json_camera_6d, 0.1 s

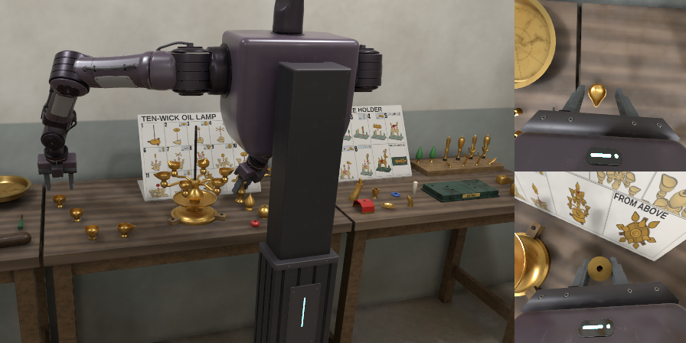R -60 58 1852, -43 68 60, 65 -23 73, 35. L -634 45 1721, -16 73 66, 96 -5 29, 57. Base. Camera 1536, 6 -93 -35
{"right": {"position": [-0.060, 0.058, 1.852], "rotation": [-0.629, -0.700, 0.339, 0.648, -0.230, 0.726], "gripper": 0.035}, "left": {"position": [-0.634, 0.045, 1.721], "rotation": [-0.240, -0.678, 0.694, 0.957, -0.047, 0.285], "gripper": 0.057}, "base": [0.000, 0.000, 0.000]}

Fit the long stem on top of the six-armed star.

{"right": {"position": [-0.059, 0.051, 1.849], "rotation": [-0.628, -0.700, 0.340, 0.648, -0.229, 0.726], "gripper": 0.023}, "left": {"position": [-0.634, 0.045, 1.721], "rotation": [-0.240, -0.678, 0.694, 0.957, -0.047, 0.285], "gripper": 0.057}, "base": [0.000, 0.000, 0.000]}
